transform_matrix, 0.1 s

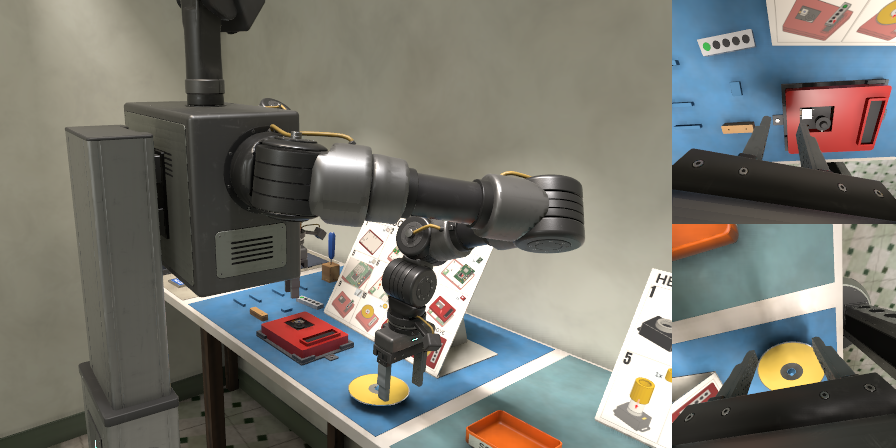R 326 -206 55, 0 5 -100, -100 -9 0, 76. L 344 247 95, 0 0 -100, -19 -98 0, 37. Base. Camera -322 -976 622, 53 81 -25, 84 -54 1
right matrix: 0.092 -0.996 -0.002 0.326 -0.994 -0.092 0.055 -0.206 -0.055 -0.003 -0.999 0.055; gripper: 0.076
left matrix: 0.982 -0.190 0.002 0.344 -0.190 -0.982 -0.004 0.247 0.002 0.003 -1.000 0.095; gripper: 0.037
base: 0.000 0.000 0.000

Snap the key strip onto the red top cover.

right matrix: 0.092 -0.996 -0.002 0.326 -0.994 -0.092 0.054 -0.205 -0.054 -0.003 -0.999 0.054
left matrix: 0.977 0.214 0.003 0.358 0.214 -0.977 -0.002 0.272 0.003 0.003 -1.000 0.094
